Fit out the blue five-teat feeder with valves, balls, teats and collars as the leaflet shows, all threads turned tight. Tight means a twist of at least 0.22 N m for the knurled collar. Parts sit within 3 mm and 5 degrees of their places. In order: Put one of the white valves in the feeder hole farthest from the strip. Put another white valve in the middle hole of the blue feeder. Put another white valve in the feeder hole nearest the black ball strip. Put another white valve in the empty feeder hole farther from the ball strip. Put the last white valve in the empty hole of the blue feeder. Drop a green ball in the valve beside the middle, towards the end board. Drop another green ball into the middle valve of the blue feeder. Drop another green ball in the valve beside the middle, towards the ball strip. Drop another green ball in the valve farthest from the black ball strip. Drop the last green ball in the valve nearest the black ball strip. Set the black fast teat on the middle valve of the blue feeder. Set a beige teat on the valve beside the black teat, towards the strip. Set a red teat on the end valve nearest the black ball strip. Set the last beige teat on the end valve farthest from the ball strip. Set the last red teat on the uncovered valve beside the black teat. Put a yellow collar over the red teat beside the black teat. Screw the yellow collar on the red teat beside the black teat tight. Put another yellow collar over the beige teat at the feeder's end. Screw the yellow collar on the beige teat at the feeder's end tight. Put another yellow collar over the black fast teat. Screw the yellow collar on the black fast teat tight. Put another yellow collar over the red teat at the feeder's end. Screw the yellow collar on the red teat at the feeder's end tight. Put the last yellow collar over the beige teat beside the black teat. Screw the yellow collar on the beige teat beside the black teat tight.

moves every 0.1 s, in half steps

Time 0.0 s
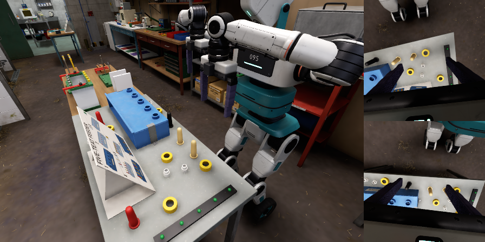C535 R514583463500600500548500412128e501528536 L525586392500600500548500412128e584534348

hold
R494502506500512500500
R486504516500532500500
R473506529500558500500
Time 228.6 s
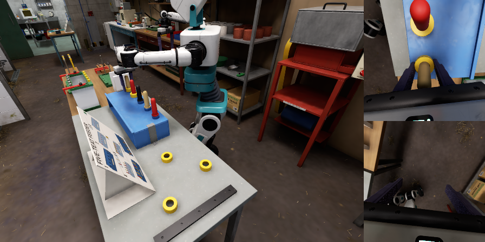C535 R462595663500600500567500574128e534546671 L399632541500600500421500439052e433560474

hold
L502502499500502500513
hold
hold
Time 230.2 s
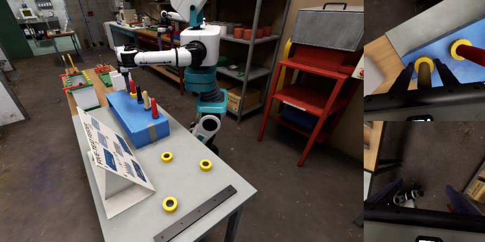C535 R462595663500600500567500574128e534546671 L400632541500600500538500407065e433561474

L500500500500392500500
L500498500500394500500
L500500500500394500500
L500500500501392502500
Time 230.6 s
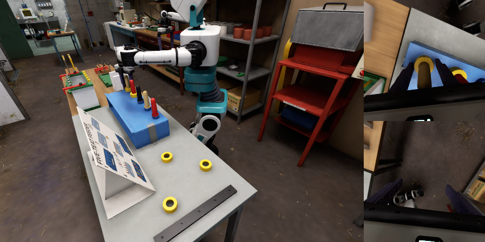C535 R462595663500600500567500574128e534546671 L400632541500600500593500463065e433560474

L500500500501392502500
L500500500500392500500
L500500500500392500500
L500500500500392500500
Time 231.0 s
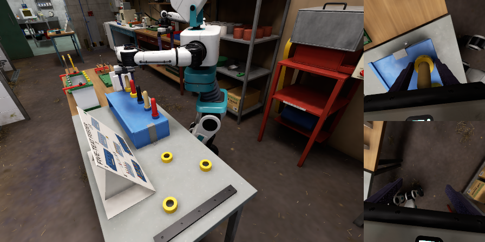C535 R462595663500600500567500574128e534546671 L400632541500600500590500543065e433559474

L500500500500392500500
L500500500500392500500e499492503
L500500500500394500500
L500500500500394500500
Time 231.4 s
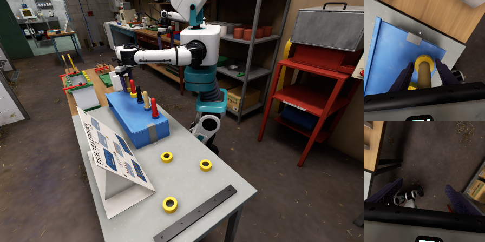C535 R462595663500600500567500574128e534545671 L400632541500600500531500595065e433558474

L500502500500392500500
L500500500500394500500
L500500500500428500500
L500500500500472500500
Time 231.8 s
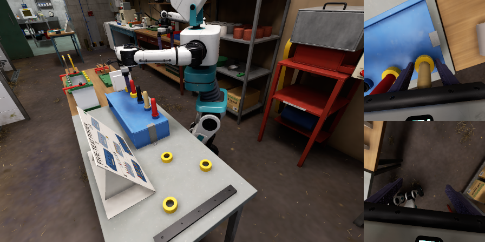C535 R462595663500600500567500574128e534545671 L400632541500600500462500592065e433558474

hold
L500500500500500500482
hold
hold
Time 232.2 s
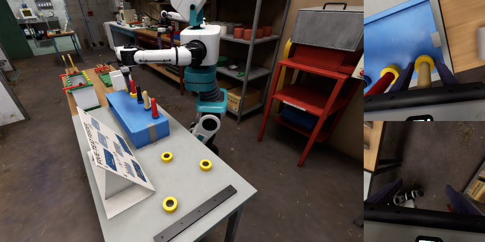C535 R462595663500600500567500574128e534545671 L400632541500600500460500591054e433558474

hold
hold
hold
L502500499500504500492
L502500499500538500500
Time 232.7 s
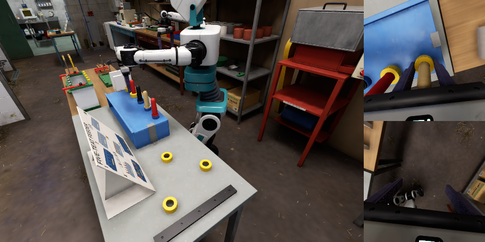C535 R462595663500600500567500574128e534545671 L400632541500600500464500593053e433558474

L502500499500580500500
L500500500500602500500
L500500500500606500500
L500500500500606500500
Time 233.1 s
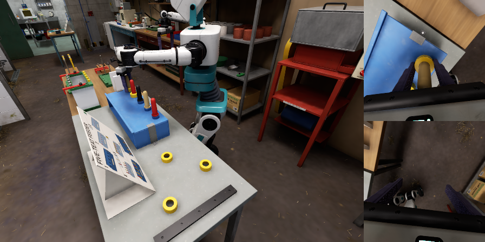C535 R462595663500600500567500574128e534545671 L400632541500600500537500593053e433559474

L500500500500608500500
L500500500500608500500
L502500499500606500500
L502500499500606500500
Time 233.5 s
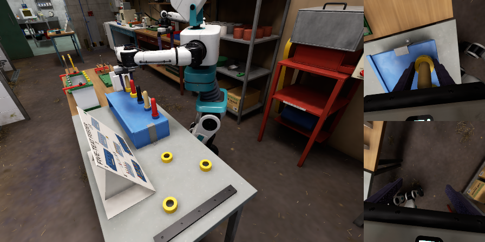C535 R462595663500600500567500574128e534545671 L399632541500600500593500538053e433560474

L502500499500608500500
L502500499500608500500
L503500501500606500500
L503500501500606500500
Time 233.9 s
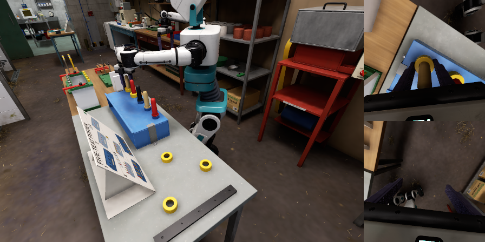C535 R462595663500600500567500574128e534545671 L399633541500600500591500459053e433560474

L503500501500608500500
L502500499500608500500
L502500499500608500500
L502500499500608500500
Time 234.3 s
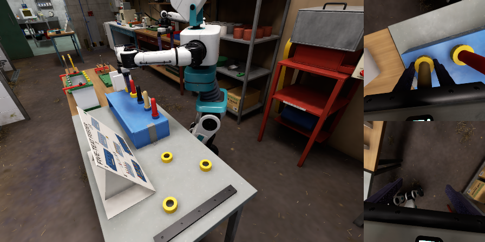C535 R462595663500600500567500574128e534545671 L399633541500600500533500406053e433561474

L503500501500606500500
L502500499500606500500
L502500499500608500500
L500500500500574500500
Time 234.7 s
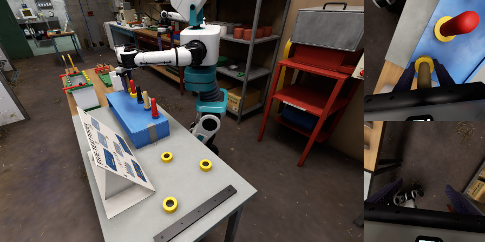C535 R462595663500600500567500574128e534545671 L400633541500600500460500408054e433561474

L502500499500532500493
L498500501
L498500501500504500490
hold
hold
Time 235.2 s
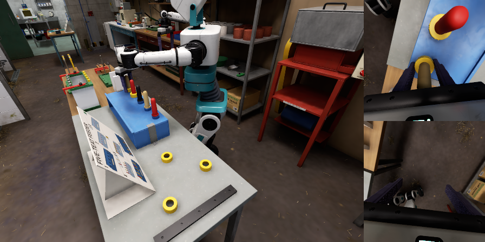C535 R462595663500600500567500574128e534545671 L400633541500600500454500411053e433561474

L498500501500532500500
L498500501500556500500
L502500499500542500500
hold
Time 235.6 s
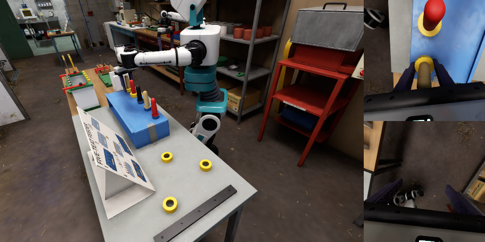C535 R462595663500600500567500574128e534545671 L400633541500600500433500426052e433561474

L502500499500504500504
hold
hold
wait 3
L500500500500502500513
